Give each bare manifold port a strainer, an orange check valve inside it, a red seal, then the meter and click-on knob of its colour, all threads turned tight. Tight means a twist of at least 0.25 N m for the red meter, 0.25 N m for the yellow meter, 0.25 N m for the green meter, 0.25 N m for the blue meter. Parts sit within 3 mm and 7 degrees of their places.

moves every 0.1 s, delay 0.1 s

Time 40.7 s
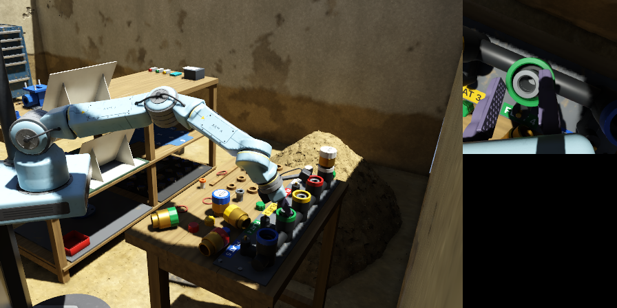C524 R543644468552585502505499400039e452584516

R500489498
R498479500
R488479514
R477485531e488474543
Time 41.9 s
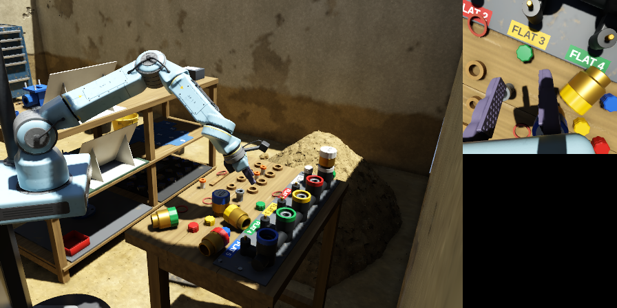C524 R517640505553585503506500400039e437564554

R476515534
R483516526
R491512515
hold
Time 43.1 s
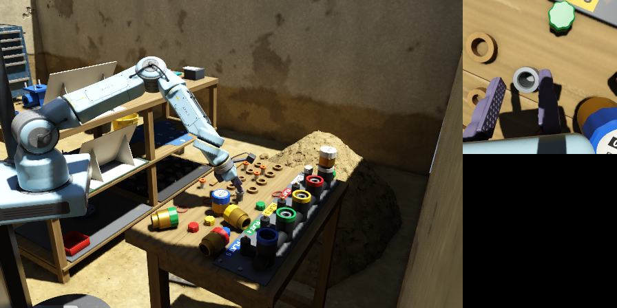C524 R511657519553585503506500400039e433572568

R501505501
R500502503
hold
hold
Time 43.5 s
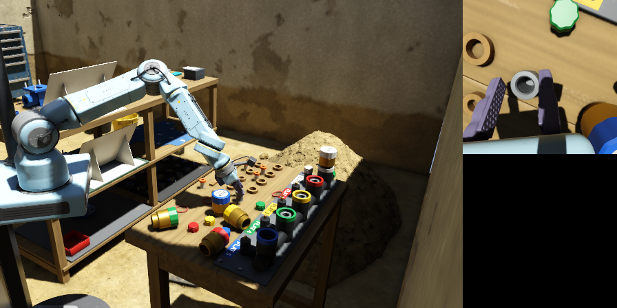C524 R512659520553585503506500400039e434574568

R500500500500499500488
hold
hold
hold
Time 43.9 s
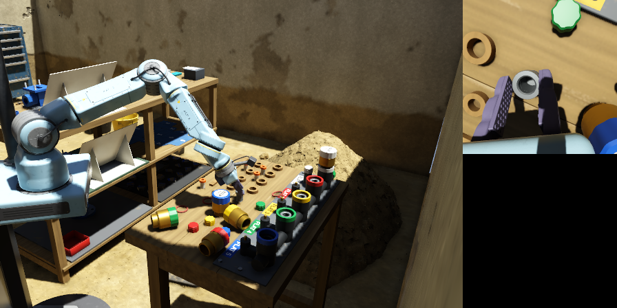C524 R511659520553585503506500400030e434574568

hold
R500500500500500500497
R500500500500500500497
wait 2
R500488500
R500476498500501500500
R501472488
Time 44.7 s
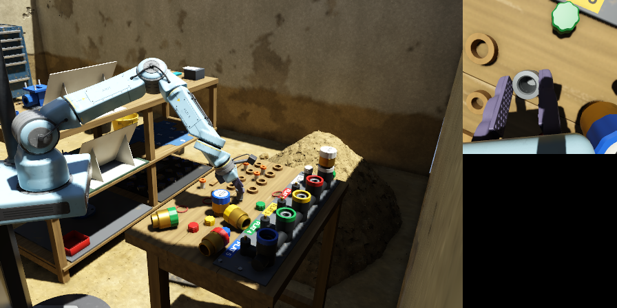C524 R512656520553585503506500400030e433573568

R503475475500502500500
R505478463500503500500
R505480456500503500500e512492475
R506482451500503500500e514495471
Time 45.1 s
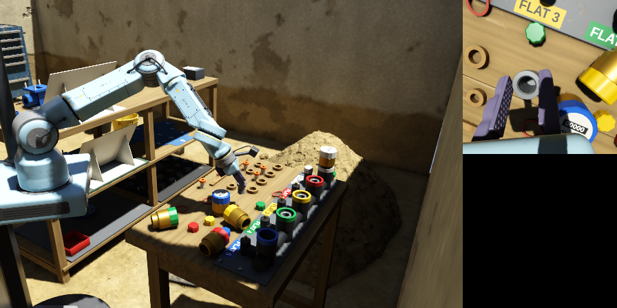C524 R512645508553585501503500400030e434565561

R507484448e515496467
R507484446500502500500
R507485446500503500500
R508487446500503500500
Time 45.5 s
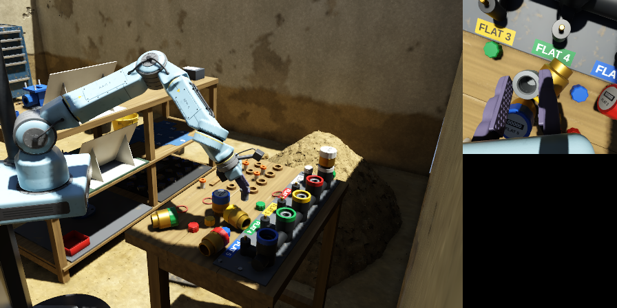C524 R514638485553585499499500400030e440563547

R509488445499503500500
R509490446499503500500
R509491448500503500500e512509459
R510494449500503500500
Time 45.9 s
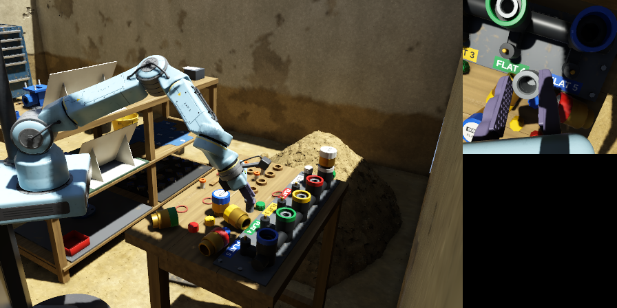C524 R517633461552585497495499400030e445564529

R511497454500502500500
R511501466500502499500
R509503478500503499500
R506503491
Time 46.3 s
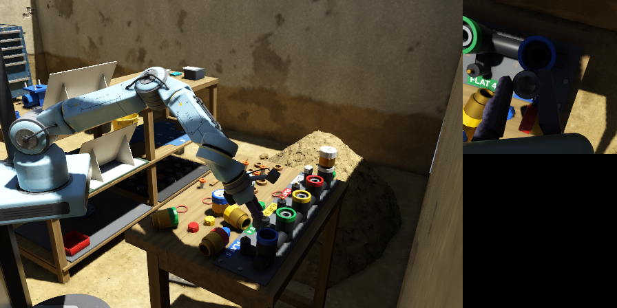C524 R521633443553585495491500400030e448569512

R502501497
hold
hold
hold
hold
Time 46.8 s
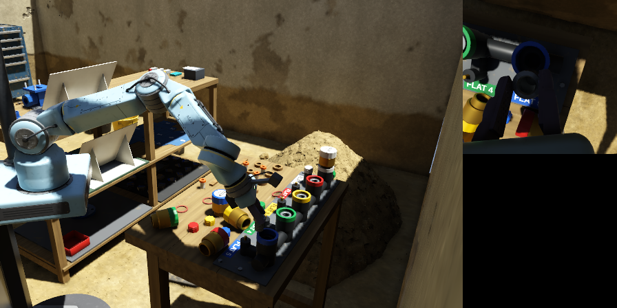C524 R522633442553585494490500401030e448571510

R510503501
R518507501
R515512500
R508513500499500500500
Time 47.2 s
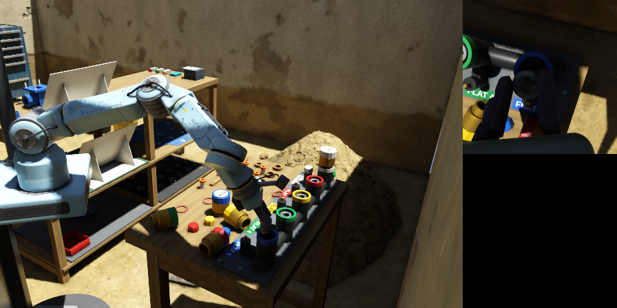C524 R526636442552585494490500401030e449574508

R503515500
R501517500
R499514500
R500510500
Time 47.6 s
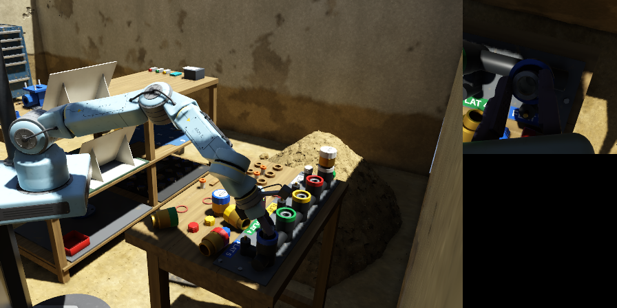C524 R527642442552585493490499401029e451578507

hold
R500501500
hold
hold
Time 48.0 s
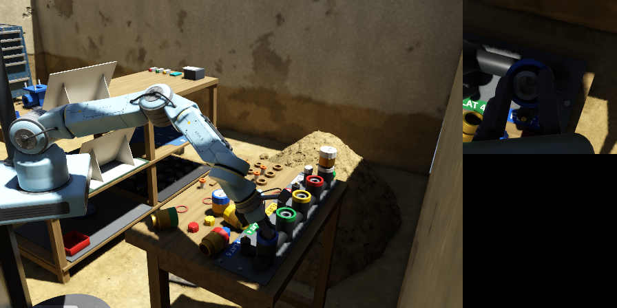C524 R527644442552585493490499401029e451580507

R500500500500500500509
hold
hold
hold
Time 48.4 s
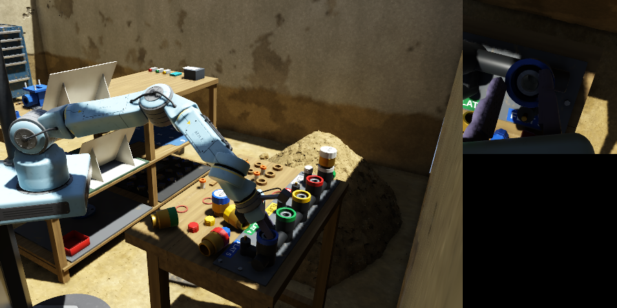C524 R527644442552585493490499401038e451580507

R500498499
R500488498
R498478500
R489475516500499500500
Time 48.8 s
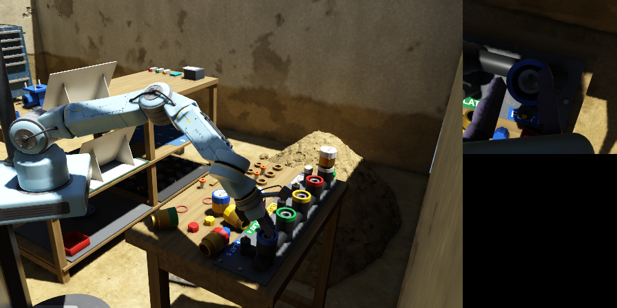C524 R528641441553585493490499401038e451579507

R480480533e491474538
R475488544500498500500e488474547
R473496546501498500495e486478548
R472501547
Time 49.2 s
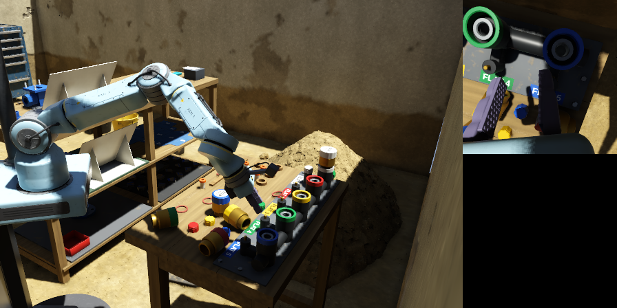C524 R519633456553585495492499400038e447568520

R472504549500499501500
R472506548500498501500
R472506547
R472507548500499500500e477489541
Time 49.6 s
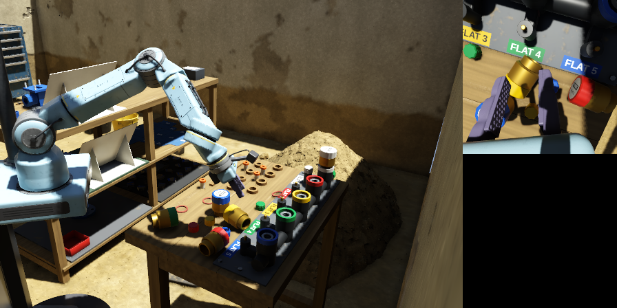C524 R508635477553585496494499400033e440560540

R472508548500498500500e477493541
R473509547e476494538
R473510547500499501500e474495536
R473511547500498501500e473497535
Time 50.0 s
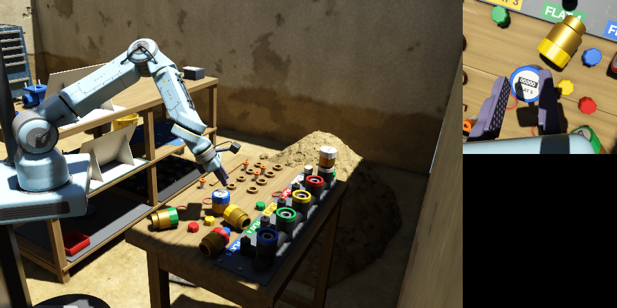C524 R497638499553585497496499400033e431556558

R473512547501498500500e472498534
R473512547501498500500e471500533
R474513547
R475516547500499500500
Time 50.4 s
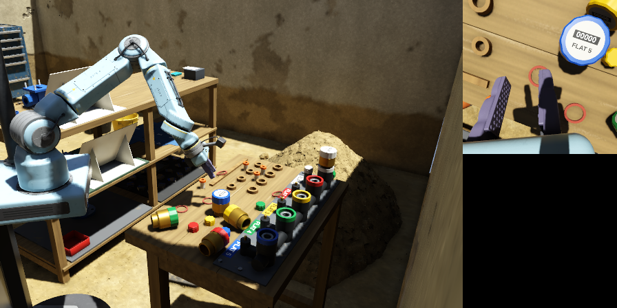C524 R486643519553585499499500400033e419555573

R476519545500498500500
R481521537e479513525
R487521528e486516520
R493514516500499500500e493511511
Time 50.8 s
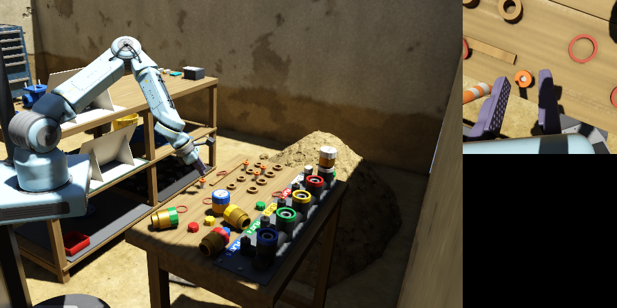C524 R478651538553585500501500400033e408559586

Re499504503
hold
hold
R503509499
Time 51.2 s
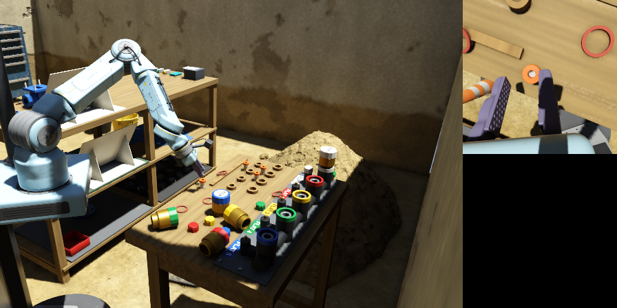C524 R477654540553585501502499400033e406561590

R505516498501500501500
R505516499
R502510500
R500505502
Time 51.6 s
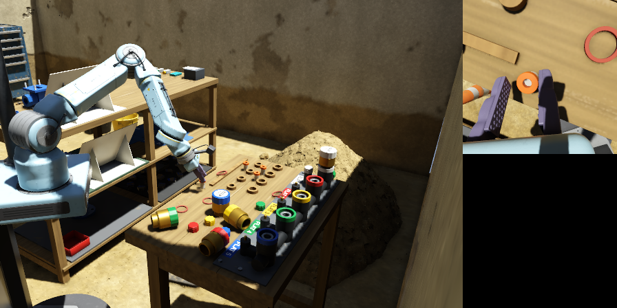C524 R478659540552585501502500400033e410565589

hold
R500500502
R500500501500500500487
hold
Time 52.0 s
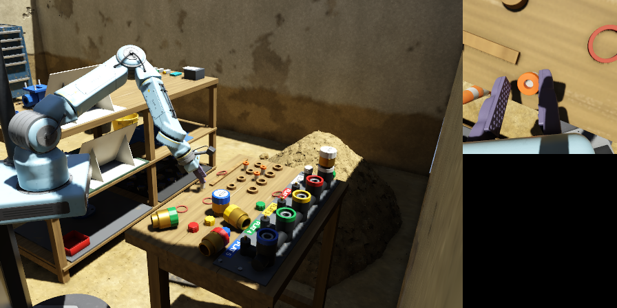C524 R478660540552585501502500400033e410566590

hold
hold
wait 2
R500488500
R502476498e492482495
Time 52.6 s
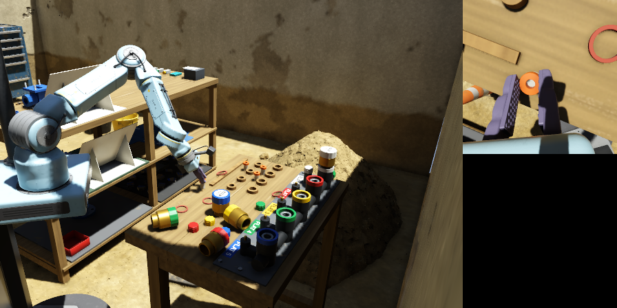C524 R478660540552585501502500400022e410566590

R510470487e500479487
R520471475499501500500
R528475466500502500500
R530479464500502500500
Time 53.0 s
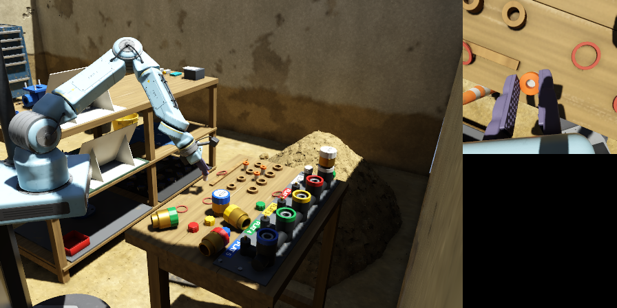C524 R482649535552585501501500400022e410558584

R531483463500502500500
R532485462e527500473
R532487461500501500500e528504473
R532489462500502500500
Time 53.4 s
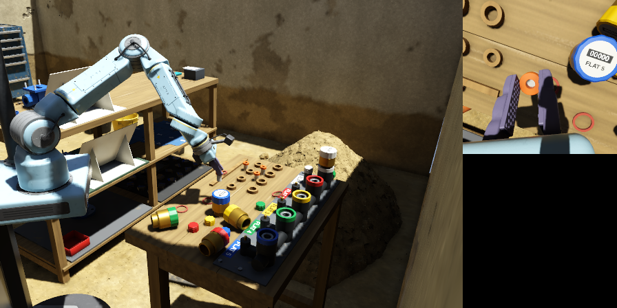C524 R495641518552585500499500400022e421555571

R532489462
R532490462500501499500
R532491463500501499500
R533491462500502500500e524513468
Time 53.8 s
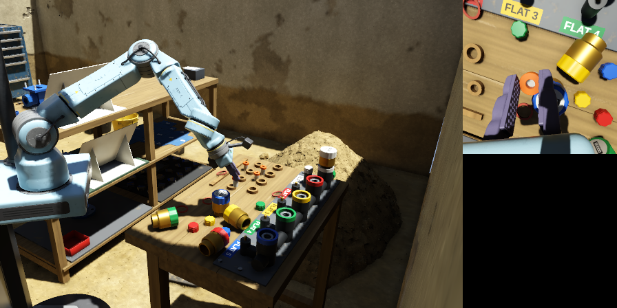C524 R509636501552585499497500400022e432557557

R534492462500502500500
R534494463
R534495463500501499500
R534498464500502500500
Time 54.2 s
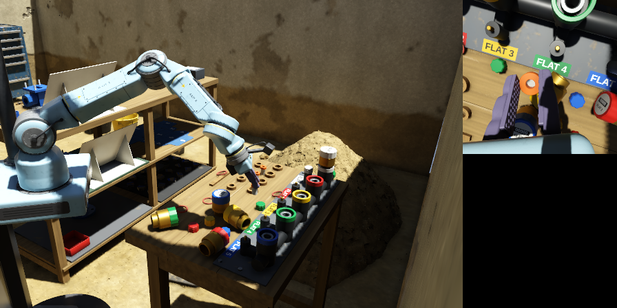C524 R523633484552585497494500400022e442563541

R532502471500502500500
R527505479
R515505488
R505502497
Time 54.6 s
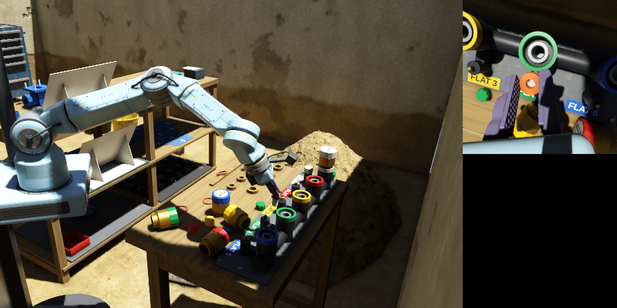C524 R536633470552585496492500400022e449572524

hold
hold
R509504501499501499500
R517507502
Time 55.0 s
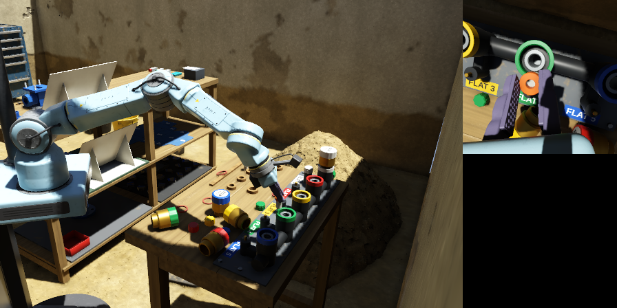C524 R537634469552585496492500400022e449573523

R515509502
R507507500500500500490
R502507500
R501508500
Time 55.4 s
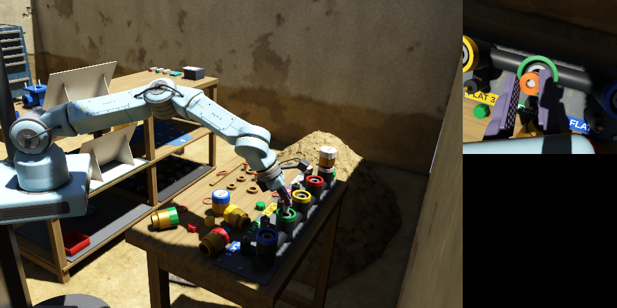C524 R542637469553585495491500400022e451579520

R501511500
R500513500
R500516501
R500521501
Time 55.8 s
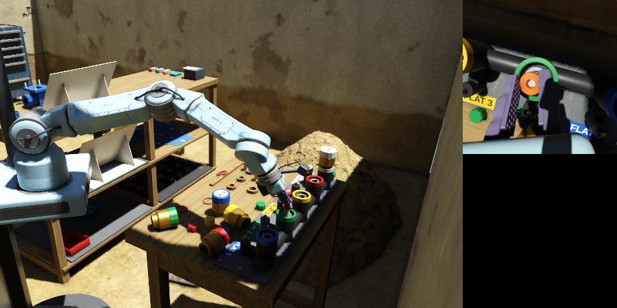C524 R542640469553584495491500400021e451581520

R500515501
hold
hold
R501518501
